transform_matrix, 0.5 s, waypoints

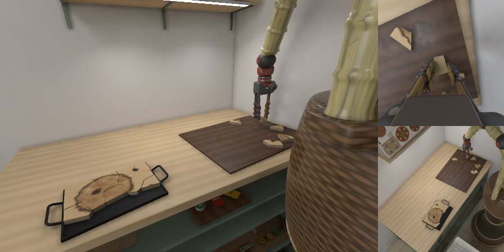R 674 -11 73, 2 -3 -100, 17 -99 3, 37. Base. Camera -232 392 385, 93 -1 -36, -3 -100 -5
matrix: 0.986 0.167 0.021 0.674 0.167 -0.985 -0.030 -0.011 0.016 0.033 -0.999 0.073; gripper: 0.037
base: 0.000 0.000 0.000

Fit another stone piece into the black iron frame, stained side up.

matrix: 0.994 -0.108 0.008 0.556 -0.108 -0.994 -0.023 0.130 0.011 0.022 -1.000 0.073; gripper: 0.032
